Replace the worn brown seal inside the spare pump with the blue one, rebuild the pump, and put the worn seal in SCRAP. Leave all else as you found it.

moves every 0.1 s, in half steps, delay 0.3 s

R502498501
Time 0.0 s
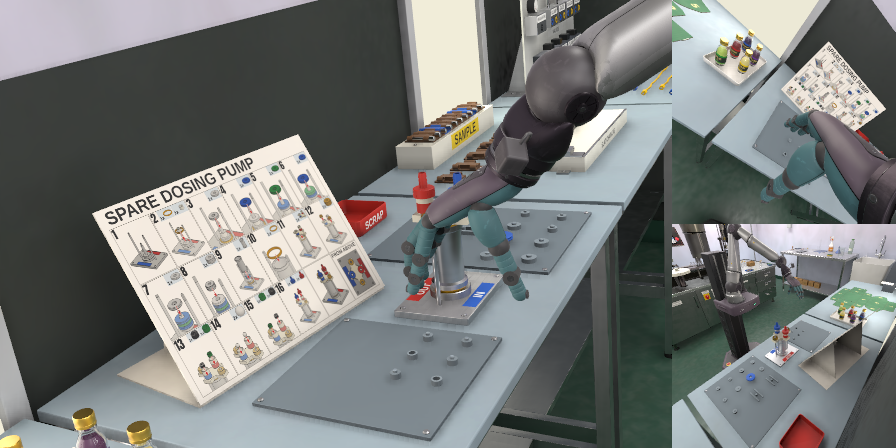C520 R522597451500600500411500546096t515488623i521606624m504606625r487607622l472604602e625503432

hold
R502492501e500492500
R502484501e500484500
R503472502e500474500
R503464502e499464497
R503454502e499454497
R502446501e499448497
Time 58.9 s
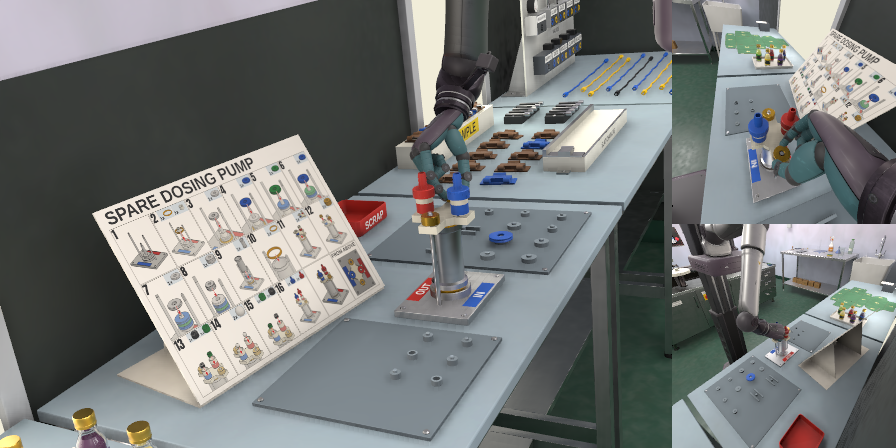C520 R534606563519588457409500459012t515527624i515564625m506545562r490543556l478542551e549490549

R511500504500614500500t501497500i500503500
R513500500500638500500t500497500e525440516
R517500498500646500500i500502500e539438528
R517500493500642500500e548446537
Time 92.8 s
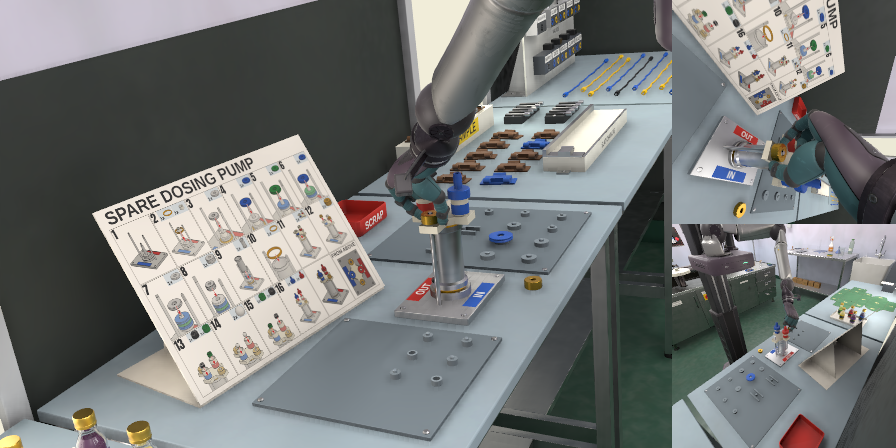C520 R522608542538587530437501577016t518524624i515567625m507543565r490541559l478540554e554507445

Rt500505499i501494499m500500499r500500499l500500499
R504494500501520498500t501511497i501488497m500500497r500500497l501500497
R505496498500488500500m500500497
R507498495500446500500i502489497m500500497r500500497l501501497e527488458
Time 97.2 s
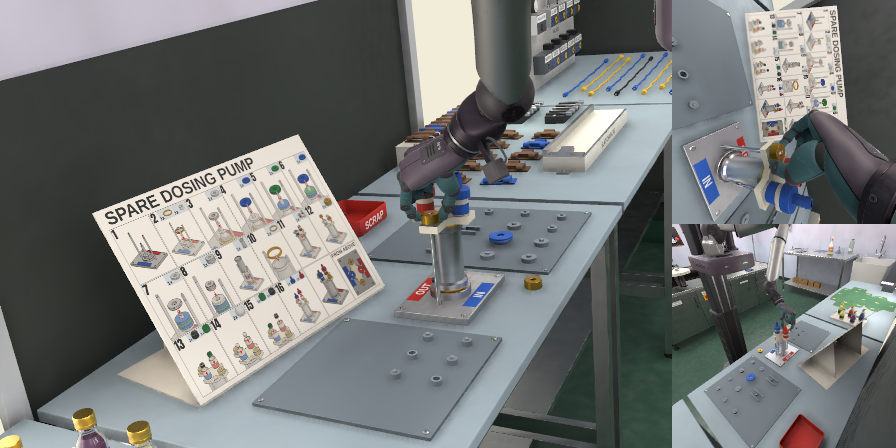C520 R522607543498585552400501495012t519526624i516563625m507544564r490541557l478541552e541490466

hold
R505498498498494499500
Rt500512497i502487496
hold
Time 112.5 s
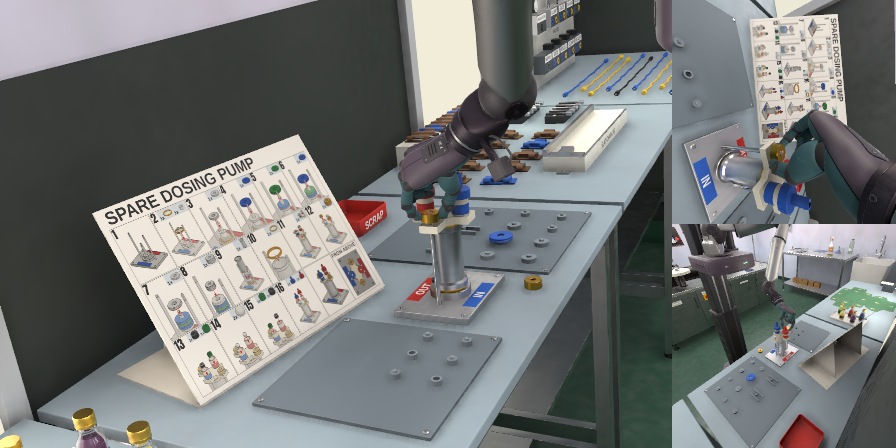C520 R522606542491586551402501481012t518527624i516564625m506545563r490541557l478541551e538493473

R494498499499570502500t502495500i500501500
R490496501502610501500i501502500
R493498501500626500500i500501500
R496500498498624499500i500501500e557510379
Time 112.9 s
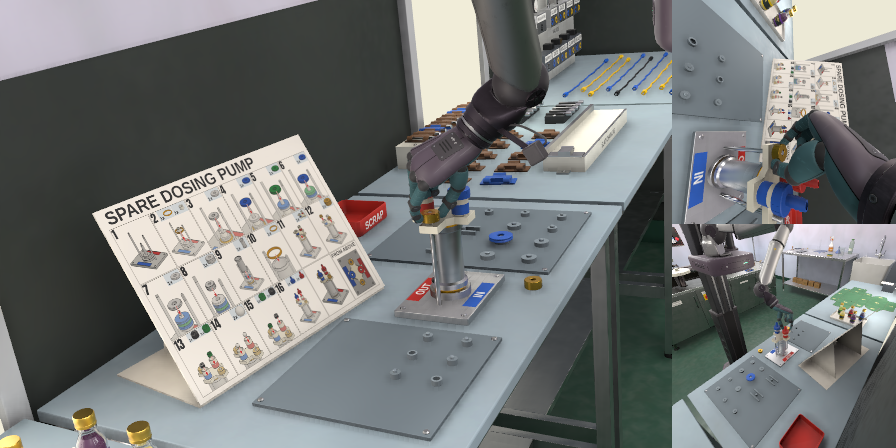C520 R522606542485587548405500470015t517526624i516566625m506544563r490541556l478541551e538493474

R500502496497618501500
R497502494497612501500
R491502491496606503500t499501500i500502500m500500504r500500503l501500502e581640385
R489500492496604503500t497505500i499497500m500500511r500499510l501498508e549622444
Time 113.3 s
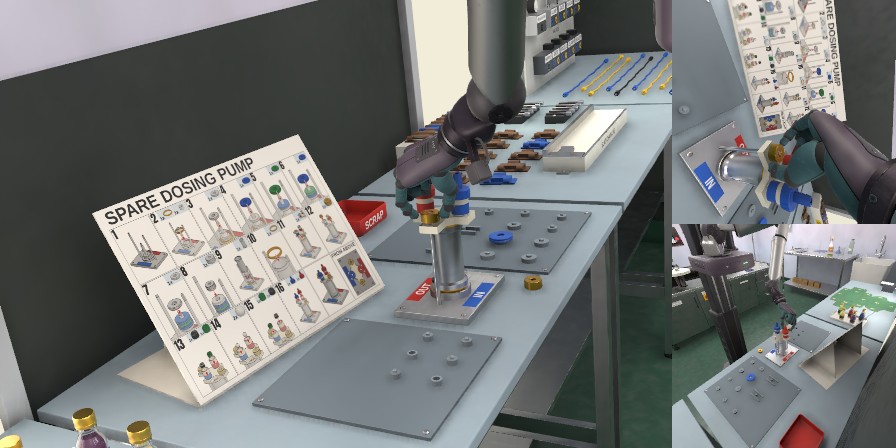C520 R522606544517586548406500534018t518522624i516567625m506544564r490541557l478541552e546491457

R490496501499616502500e505594507
R496494511503624499500t498504500m500500506e472570551
R501494510504600497500t499501500i500498500e462544561
R504496505504562497500t501506498i501494498m500500499r500501499l500501499
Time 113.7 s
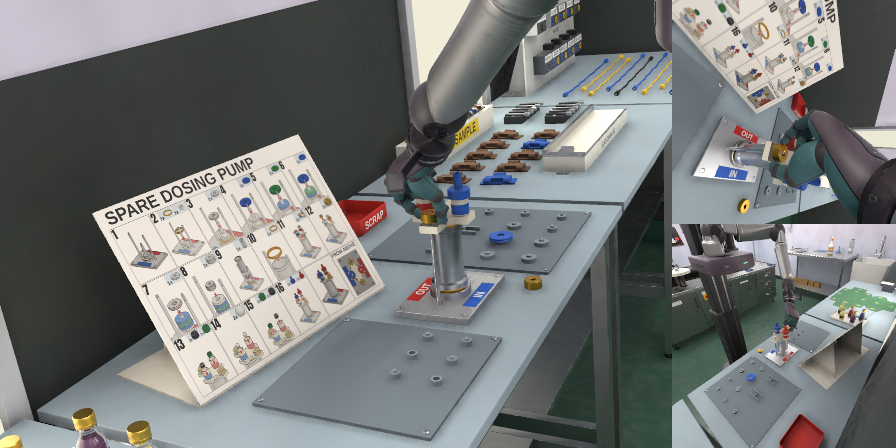C520 R522607542540587528441501581015t516525624i515567625m506543571r490540563l479539557e554510445

R506496501503522499500t502512497i502489497m500500497r500500497l501500497
R507496499500492500500l501500497
R507498495500450500500t501506499i501494499m500500497r500500497l501501497
R509498491498412499500t500504499i500495499m500500497r500500497l501500497e539468441
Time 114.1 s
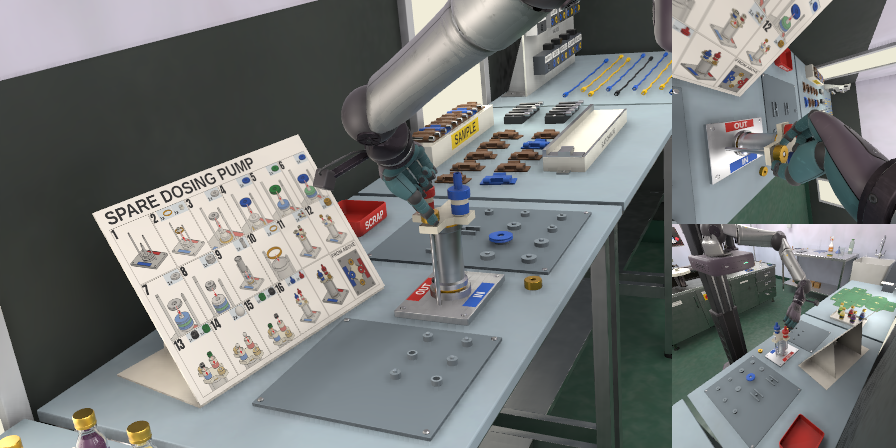C520 R521607542549587507486500599013t515526624i515566625m506543574r490540566l479539559e550515452

R510498490500388500500t499506499i500493498m500500497r500500497l500500498e535444444
R513498493500382500500t499507498i500491497m500500497r500500497l500500498
R514498496503384499500t499509498i501489497m500500497r500500497l500500498
R515496497504384500500t500511497i502488496m500500497l500501498
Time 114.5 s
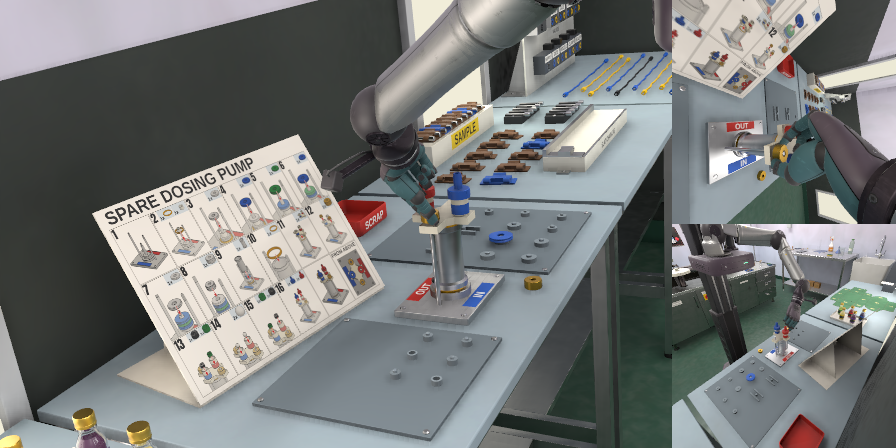C520 R521607542546587519461501592012t517528624i516566625m506544569r490540562l479539555e554511445

R514496499504384502500t499513497i502488497m500500497r500501498l500501498
R514496496501380503500m500500497
R512496495499368502500m500501498l500501499e441488629
R516496495496360503500t496513497i501490497r499501499e449534614
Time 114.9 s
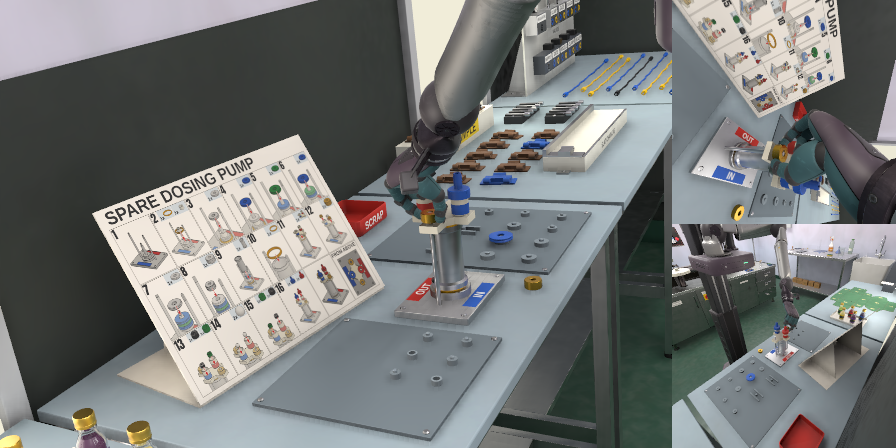C520 R522607542526586543414501551012t518527624i515564625m507544566r490540558l479540553e547492455

R517498493495386502500
R515500494493422501500
R512498495496458500500t496513496i502489497r500501499
hold
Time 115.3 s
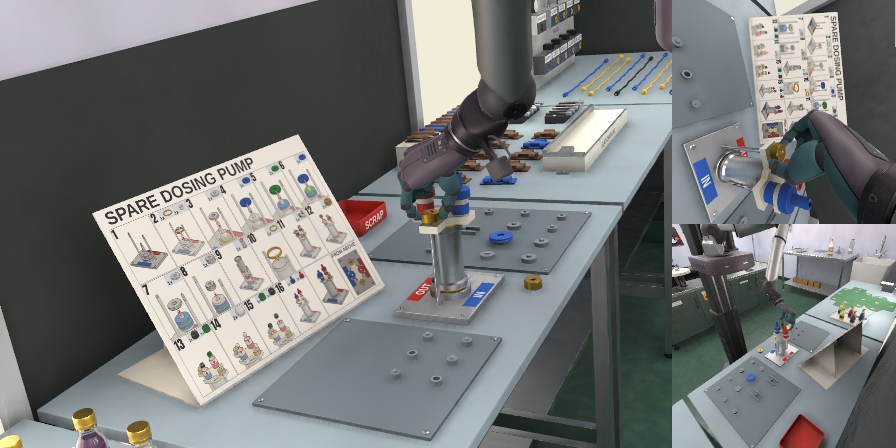C520 R522606543491585551402501482012t519527624i516563625m507545563r490541557l478541551e539493473

R505498498
hold
hold
R503492499
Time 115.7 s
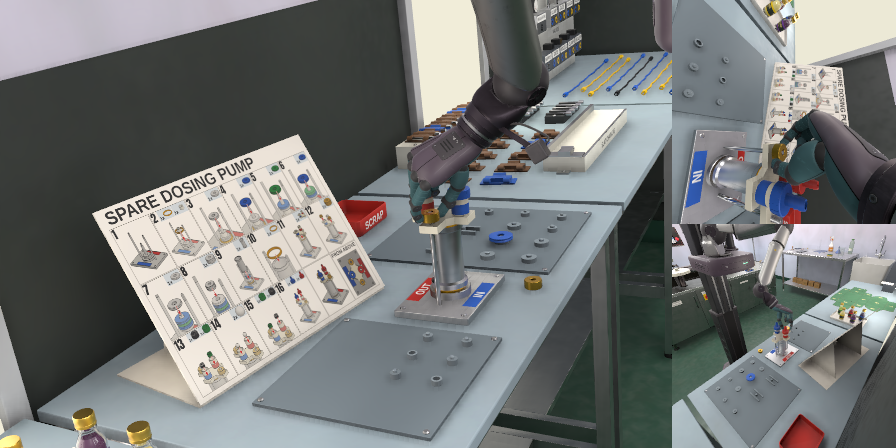C520 R523606542480587546409500459012t516528624i516565625m507545563r490542556l478541551e537496477

R503488499
hold
hold
Rt500513497i502485496r500501499l500501500
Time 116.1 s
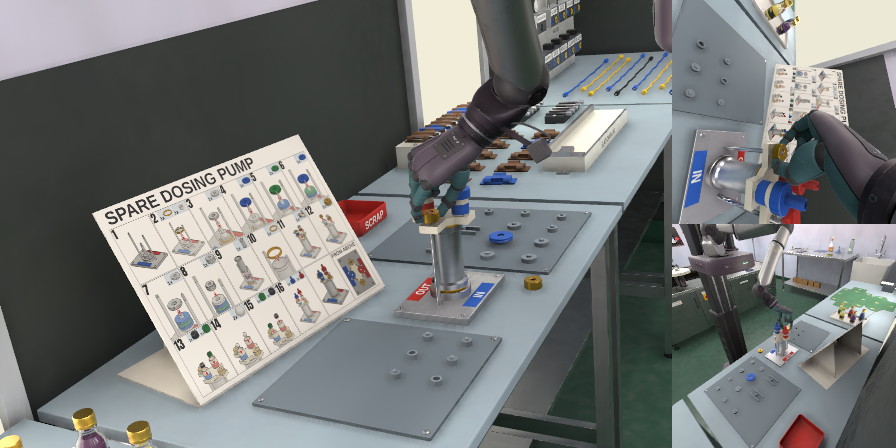C520 R523606542479587545409500458012t516528624i516565625m507545563r490542556l478541551e537496477

R504492497
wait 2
Rt499512497i501487496
Rt500510497i501488496
R503496499500510500500t500505499i501494499
R501500498500526500500t500501500i501500500
R496502498500558500500t500498500i500502500
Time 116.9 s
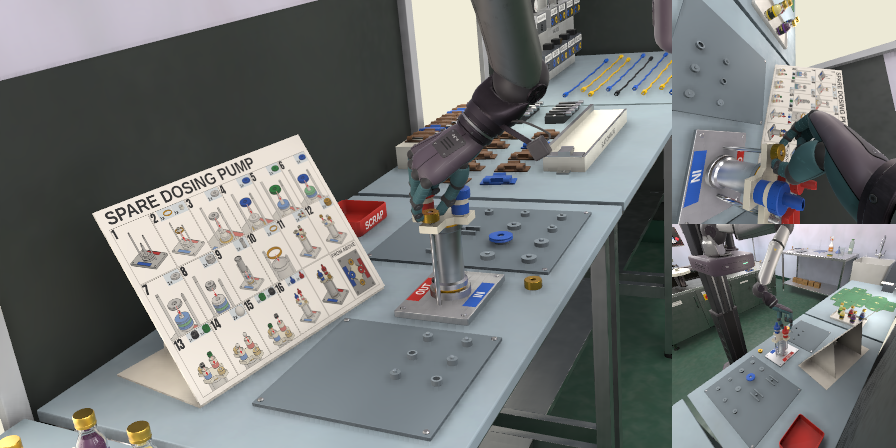C520 R523606542479587545409500458012t516528624i515565626m507545563r490543556l478542551e537496477

R491502500502596501500t500496500i500504500e527450433
R491502500500622500500i500504500e541460408
R493502496499626502500
R498502495497622501500
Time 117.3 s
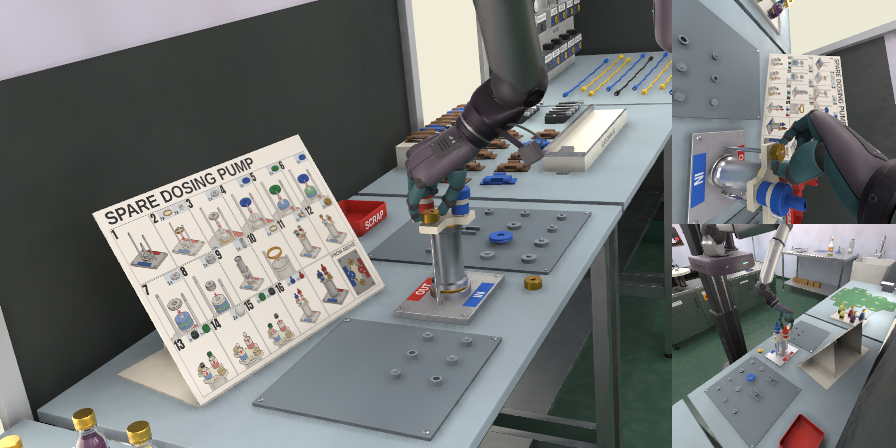C520 R522606543491586550402500482016t516525625i516568626m507545563r490543556l478542551e539491473

R498502495497614501500
R495504493496608500500m500500502r500499501l500499501e585636369
R490502490496604503500i499500500m500499506r500499502l500500503e566632413
R490498497499610502500t500506500i499494500m500499511r500498510l501497508e528610474
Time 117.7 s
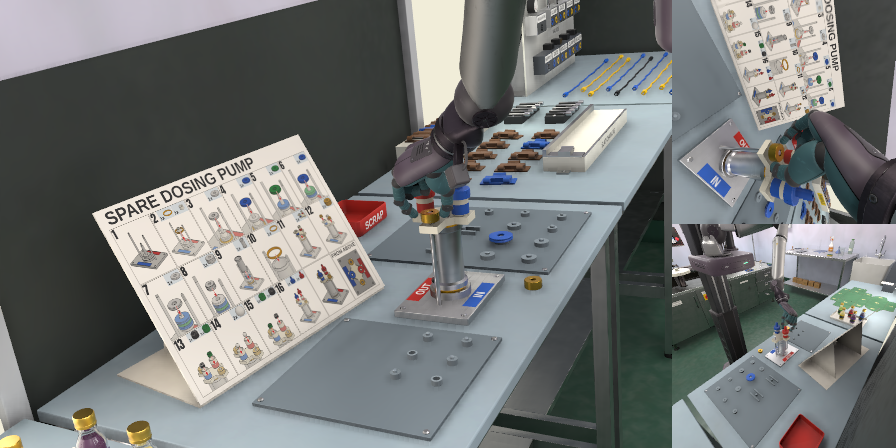C520 R522606544525586545413500549020t516523625i516571626m507545563r490543556l478542551e547493454

R493496508503622499500t499506500
R500494512504614497500t500503500i500497500l501498505
R502494508504582497500t500505498i500494498m499500500l500500501
R504494505503542499500t502511497i501489497m500500497r500500498l500501498
